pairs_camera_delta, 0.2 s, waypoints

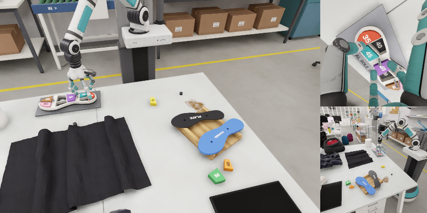R -436 -98 1114, -2 75 66, -94 21 -26, 64, tips 0 -40 147, 111 -36 131, 24 33 147, -24 33 147, -110 -35 132. Base. Camera 765, 2 -75 -66

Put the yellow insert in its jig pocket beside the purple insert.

position x=+67 y=+0 z=+2 rotation rx=+0.1 ry=+2.0 rz=+1.7 grip=-2 thumb thumb_x=+0 thumb_y=+1 thumb_z=-1 index index_x=+1 index_y=+0 index_z=-1 middle middle_x=+0 middle_y=+0 middle_z=+0 ring ring_x=+1 ring_y=+0 ring_z=+0 little little_x=-4 little_y=-1 little_z=-4 | base forward=+0 left=+0 turn_left=+0.0
